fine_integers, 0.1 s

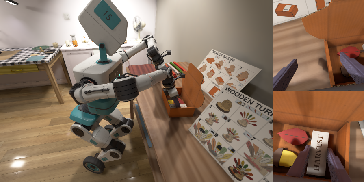R 557 -11 39, 41 13 -90, 30 -96 0, 44. L 494 171 119, 55 17 -82, 30 -95 0, 112. Base. Camera 475 -700 585, -22 80 -56, 96 27 0
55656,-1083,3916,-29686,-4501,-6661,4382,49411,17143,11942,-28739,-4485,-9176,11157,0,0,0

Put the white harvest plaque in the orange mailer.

55597,-1161,2316,-29703,-4497,-6651,3389,49407,17153,11938,-28739,-4489,-9177,11104,-10,2,1
